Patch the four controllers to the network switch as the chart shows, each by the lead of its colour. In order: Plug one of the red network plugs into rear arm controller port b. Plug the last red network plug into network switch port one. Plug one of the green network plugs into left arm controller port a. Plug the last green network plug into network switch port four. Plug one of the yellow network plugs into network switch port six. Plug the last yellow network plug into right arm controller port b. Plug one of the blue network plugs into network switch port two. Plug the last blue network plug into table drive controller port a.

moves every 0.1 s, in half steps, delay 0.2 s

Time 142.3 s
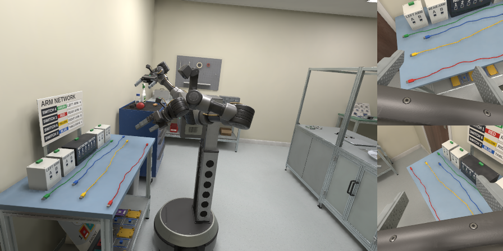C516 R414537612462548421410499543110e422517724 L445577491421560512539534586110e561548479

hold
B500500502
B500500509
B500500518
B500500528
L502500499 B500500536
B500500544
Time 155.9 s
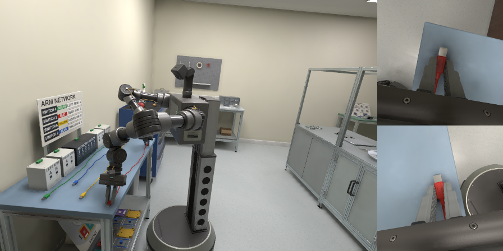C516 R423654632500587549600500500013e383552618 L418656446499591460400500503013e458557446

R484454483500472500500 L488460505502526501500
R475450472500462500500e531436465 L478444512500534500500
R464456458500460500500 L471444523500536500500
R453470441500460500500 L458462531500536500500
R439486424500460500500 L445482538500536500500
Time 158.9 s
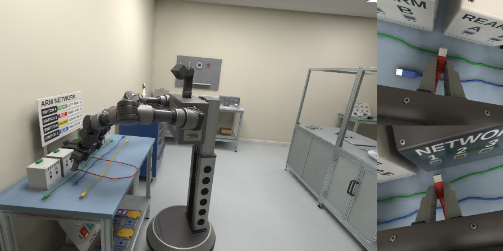C516 R350642533451587501502500600013e401560586 L352644494460592502501499600013e432554472

hold
R499500502
R501500504
hold
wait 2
R490496499500498500500
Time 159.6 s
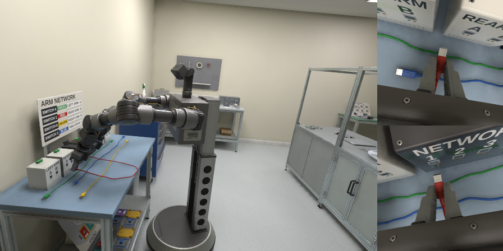C516 R350642534451587501502500600013e400560587 L352644494460592502501499600013e432554472

R479494500498498499500
R475496499e498512499
R479498500e498518499
R483500501
R483500501
R479500500501500502500
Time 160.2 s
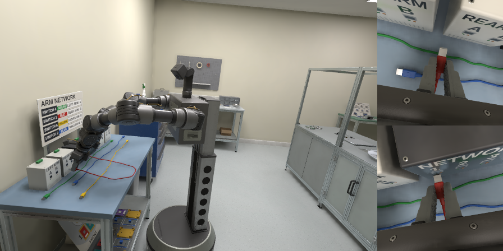C516 R345642534451587500501500600013e400562587 L352644494460592502501499600013e432554472

R471500500500500506500
R469502499
R471502500
Re498516501
hold
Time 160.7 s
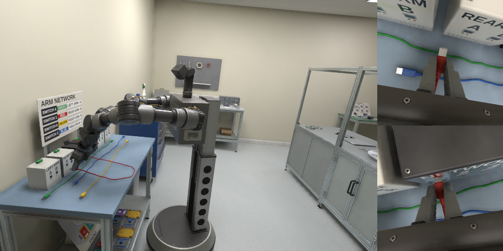C516 R342641534451587501501500600013e401564585 L352643495460592501501499600013e432554472

R492504500499500502500
R501502498498500499500
R502502501
R502502499
hold
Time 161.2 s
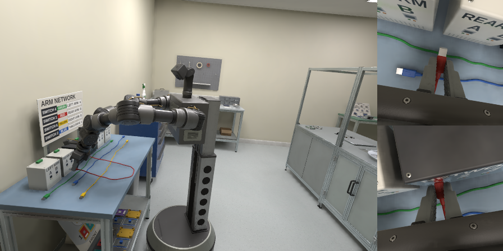C516 R342641534451587501502500600013e400565586 L352644494460592502501499600013e432554472

hold
hold
R502502499501500498511
hold
hold
R502502501
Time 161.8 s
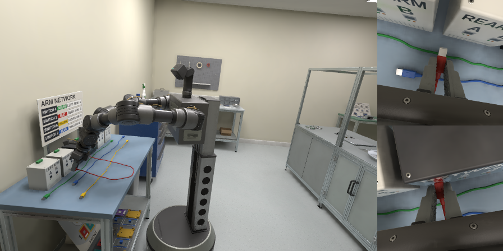C516 R342641534451587501502500600013e401565586 L352644495460592502501499600013e432554472

hold
hold
R503490503 L499500502
R512474501
R517464507
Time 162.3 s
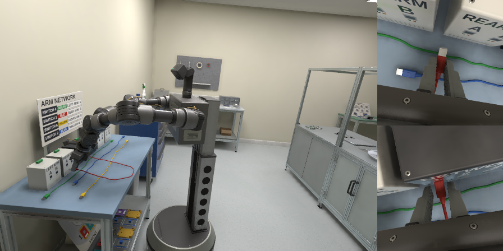C516 R342642534452588501502500600024e400565586 L352644494460592502501499600013e432554472

R517466520
R512476545500502500500 L499498512
R508490573500506500500e454468574 L495498532498502499500
R506498595498516501508e456460579 L490498557
R505500612498526501500e467452572 L485496579
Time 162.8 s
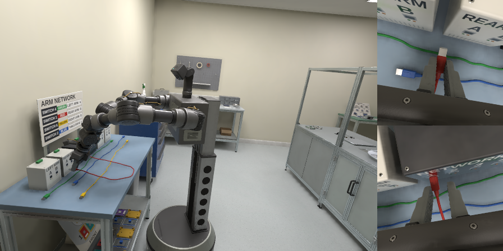C516 R346635542451587501503500600024e393556597 L351644497460592502501499600013e431554474

R506500616498532501500e477450566 L486494577498500501500
R507498619497534503500e482450563 L489494561
R507500619497534503500e481464565 L491496537
R505500618498534501500e484470562 L491498516
R505502620499536502500e489470559 L486500504
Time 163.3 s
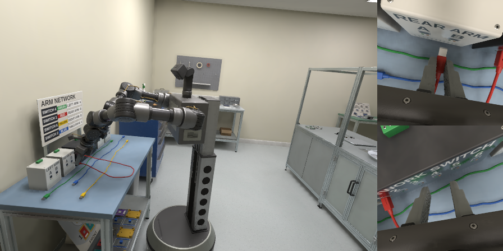C516 R347634571450586511528504596032e386544615 L348643513460591500502501600013e425553485

R505500620499536504500e490472562 L484500499
R506500616499534504500 L484500499
R507498612499534504500e493480560 L482498503
R507500606499534504500e499478548 L483500501499500502500
R505498599499536504500e499480546 L477500502501500504500
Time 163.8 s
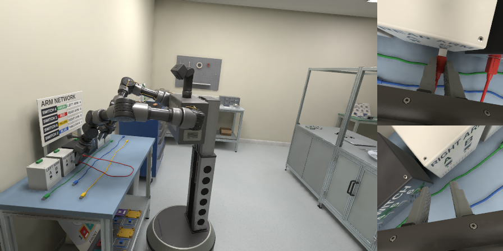C516 R348634601453585524555507583032e383539631 L345643513460592500502500600014e423554488

R504502588499536502500 L472502502501502504500
R502504578501534502500 L472502504
R501514569501534502500 L470502504
R499526560501534504500 L472502504500500506500
R498538549501534504500 L482502503
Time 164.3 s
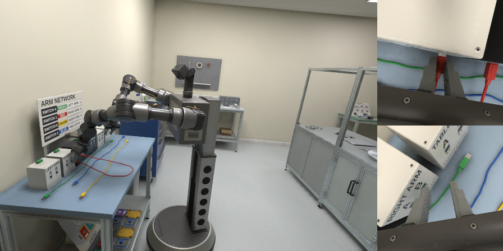C516 R350634622459583537577511562032e382537641 L342643513460592501502500600013e422556491

R499546539501532504500 L497500503499500502500
R500542529501528502500 L503500503
R501530519501520502500 L503500503
R502516509499512502500
L503500503
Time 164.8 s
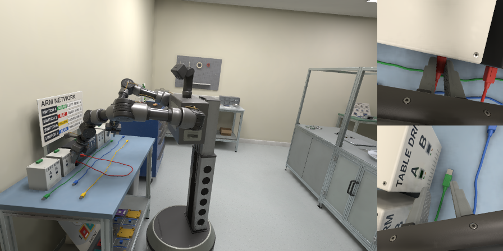C516 R350644632467582547590513541032e379546642 L342643513460591500502501600013e422555490

hold
hold
hold
hold
R502498499
hold
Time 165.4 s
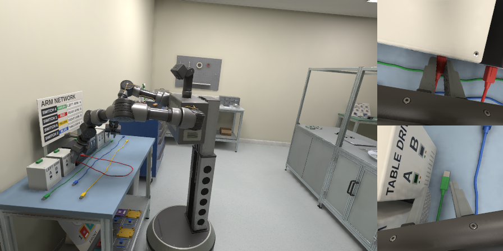C516 R350645632468582547591514538032e379546642 L342643513459591500502501600013e422555489

hold
L504500501
L504500501501500498500
hold
L504500501501500498511
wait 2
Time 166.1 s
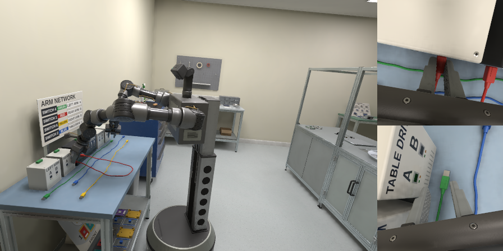C516 R350645632468582547591514538032e379546642 L342643513459591500502501600013e422555490

hold
L504490499502496501500
L511476499501492502500
L516466494503482503500
L517466486505472504500
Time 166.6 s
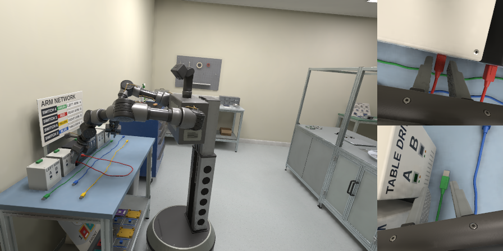C516 R350645632468582547591514538032e379546642 L343642513460591500500500600024e423553488

L511476468507464504500
L504488451507462506500
L500498434505462506508
L499500423505464506500
L499500416504464507500
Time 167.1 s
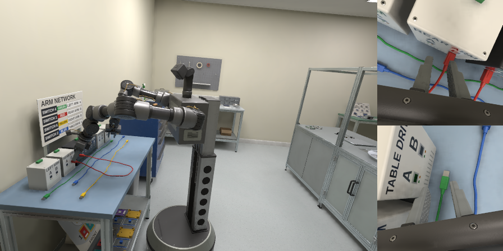C516 R350645632468582547591514538032e379546642 L345635506457590493473495596024e426552482

L500500415504464507500
L500500415502464509500
L500500415502462509500
L499500416502462509500e509506484
L500500413502462509500e508504486
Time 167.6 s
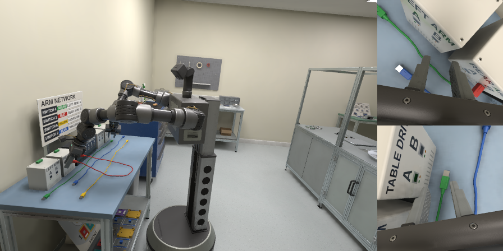C516 R350645632468582547591514538032e379546642 L345636484455587481445489583032e430554474

L500506415500464508500
L501520417500464508500
L501530423500464508500
L502538434498464508500
L501534452498468508500
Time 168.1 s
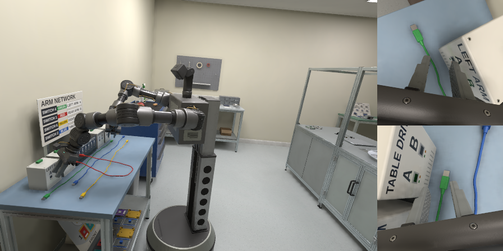C516 R350645632468582547591514538032e379546642 L346639461457584466420483558032e431559472

L503524470498476506500
L503512484499486504500
hold
L500502500
hold
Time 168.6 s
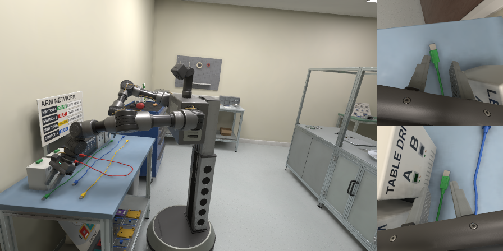C516 R350645632468582547591514538032e379546642 L346645453461582458412479542032e429565473

hold
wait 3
L499498502
hold
hold
hold
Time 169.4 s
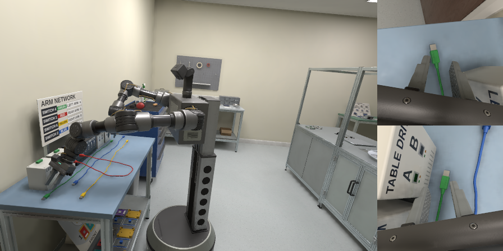C516 R350645632468582547591514538032e379546642 L346645454461582458412480543032e429565474

L496514493509502496500
L492528483519502493500
L491538481521504493500
L492536485518504495500
L496530493511502497500
L498520499
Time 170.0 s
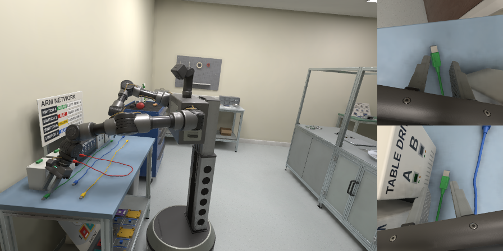C516 R350645632468582547591514539032e379546642 L344651450464588470412478542032e428571476

hold
L500504500
hold
hold
L500500500500500500468
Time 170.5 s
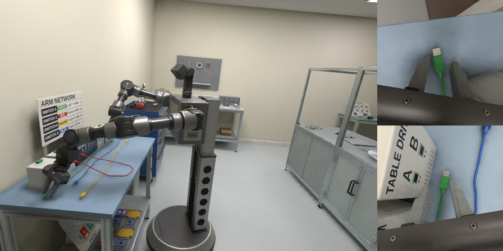C516 R350645632468582547591514538032e379546642 L344654450464589472412477541032e427573478

hold
hold
hold
hold
hold
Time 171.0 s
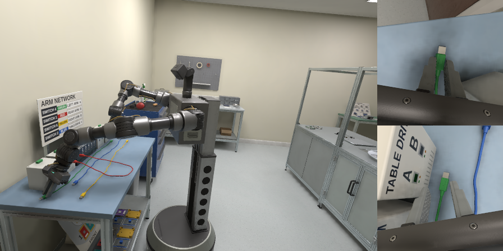C516 R350645632468582547591514538032e379546642 L344654450464589472412477541014e427573478

R496514505506502502500e501504475
R492526512510504503500e502508457
R492536514509504505500e501518461
R495536511507504504500e497532474
R498532508506502502500
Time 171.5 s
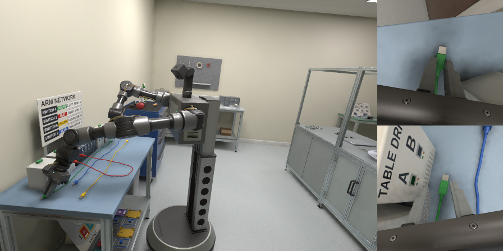C516 R349649634467579552592514537032e379548636 L344654450464589472412477541014e427573478

R498522501
R498512499
hold
R500502500
R500500500500500500468
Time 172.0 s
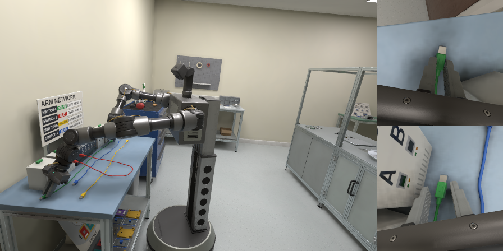C516 R349654635467577554592513537032e379553633 L344654450464589472412477541014e427573478

hold
R500500500
hold
hold
hold
hold
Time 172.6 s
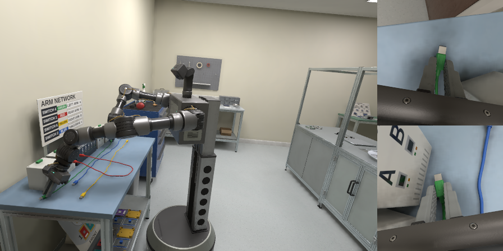C516 R349654635467577554592513537013e379553633 L344654450464589472412477541014e427573478

hold
R498490499500494500500 L500492500501508498500
R497476495501486498500 L504476501499514498500
R497458482501474498500 L521454500497524495500
R499448466501466496500 L543442502497532495500
R502448444501462496500 L568440503498538493500
